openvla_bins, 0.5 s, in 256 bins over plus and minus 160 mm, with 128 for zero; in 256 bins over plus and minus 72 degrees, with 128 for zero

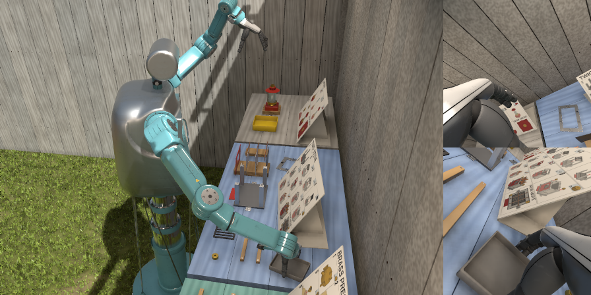R 250 428 1360, 4 87 49, 52 -43 73, 87, tips 15 -5 124, 24 98 126, 6 96 125. L 138 -445 1675, 3 87 50, -99 10 -11, 96, tips 15 12 123, 21 -106 124, 4 -106 125. Base. Camera 1073, -3 -87 -50

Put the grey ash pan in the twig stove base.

128 128 128 128 128 128 183 128 145 129 127 120 131 128 122 128 128 128 128 128 128 128 255 128 128 128 128 128 128 128 128 128 128 128 128
